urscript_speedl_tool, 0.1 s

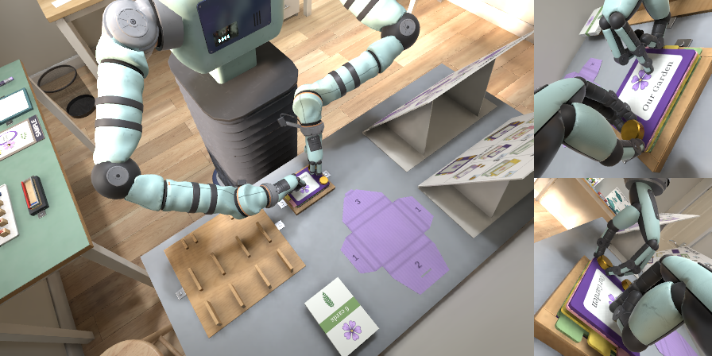R 18 787 412, 37 91 21, 79 -42 45, 0, tips 18 37 68, 14 42 105, 5 37 63. L 68 782 481, 1 100 -1, -23 1 97, 17, tips 12 -23 104, 21 -53 106, 5 -53 104. Base. Camera 819, -8 86 50, 100 9 0

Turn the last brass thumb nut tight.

speedl(in_tool([0.000, 0.000, 0.000, 0.00, 0.00, 0.00]), a=5) # right
rq_move(255) # right
set_thumb([0.000, 0.000, 0.000]) # right
set_index([0.000, 0.000, 0.000]) # right
set_middle([0.000, 0.000, 0.000]) # right
speedl(in_tool([0.007, 0.005, 0.001, 0.00, -0.01, 1.99]), a=5) # left
rq_move(247) # left
set_thumb([0.000, 0.000, 0.000]) # left
set_index([0.000, 0.000, 0.000]) # left
set_middle([0.000, 0.000, 0.000]) # left
set_base([0.000, 0.000, 0.00])
